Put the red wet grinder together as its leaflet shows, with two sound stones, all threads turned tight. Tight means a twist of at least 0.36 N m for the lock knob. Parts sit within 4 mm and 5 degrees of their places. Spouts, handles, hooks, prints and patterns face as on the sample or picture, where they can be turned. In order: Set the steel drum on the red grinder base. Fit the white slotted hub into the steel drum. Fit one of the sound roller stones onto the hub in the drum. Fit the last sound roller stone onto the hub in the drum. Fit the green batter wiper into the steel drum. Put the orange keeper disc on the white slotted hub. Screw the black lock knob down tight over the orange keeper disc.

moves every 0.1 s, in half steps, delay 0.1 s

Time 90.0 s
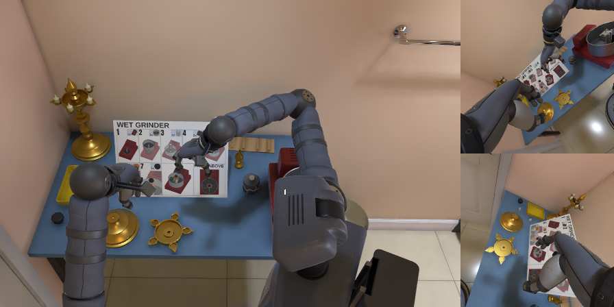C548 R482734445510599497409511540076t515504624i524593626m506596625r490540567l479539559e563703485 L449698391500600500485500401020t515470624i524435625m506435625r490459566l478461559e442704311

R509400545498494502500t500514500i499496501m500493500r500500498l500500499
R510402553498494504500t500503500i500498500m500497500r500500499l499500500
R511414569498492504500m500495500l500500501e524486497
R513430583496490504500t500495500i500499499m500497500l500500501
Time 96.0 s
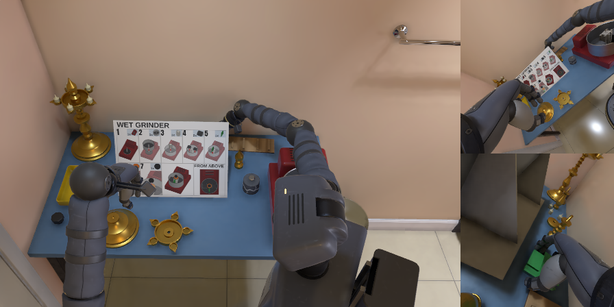C548 R495809533497599484400497503065t515507624i524587626m506587625r490540566l478539560e567736485 L449698391500600500485500401020t515470624i524435625m506435625r490459566l478461559e441704311

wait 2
R500502500t500508500i500492500m500492500
Rt500512500i500488500m500488500
Ri500488500m500488500
Rt500498500i500499500m500488500
Rt500507499i499498499m500498499l500500499
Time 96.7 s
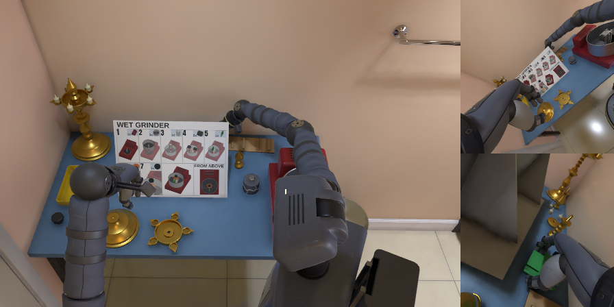C548 R495809533497599484400497503053t515511625i524579626m506578626r490540566l478539560e567736485 L449698391500600500485500401020t515470624i524435625m506435625r490459566l478461559e441704311

Rt501517498i499494499m500496498r500500497l501500497
R502504500t502527496i499490498m500494497
Rt501524497i499490499r500500497
Rt501524497i499488499m499489498r500500497l501501497
